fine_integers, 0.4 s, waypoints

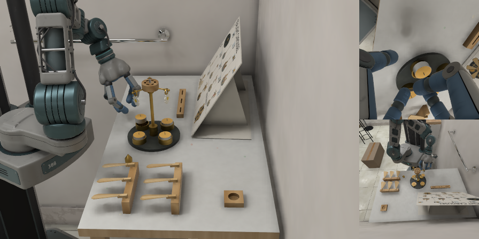R 211 312 86, 46 3 -89, 89 6 46, 53, tips 0 -57 158, 1 0 138, 0 15 154, -35 0 158. Base. Camera 1058 -693 803, -47 72 -52, 85 53 -3
21133,31217,8559,19006,20236,4924,5348,0,-5748,15760,107,0,13771,0,1500,15388,-3478,0,15762,0,0,0

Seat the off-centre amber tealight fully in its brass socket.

21131,31215,8559,19005,20236,4924,6702,0,-5750,15761,2436,0,15168,0,2800,15688,-3471,0,15768,8,3,-1
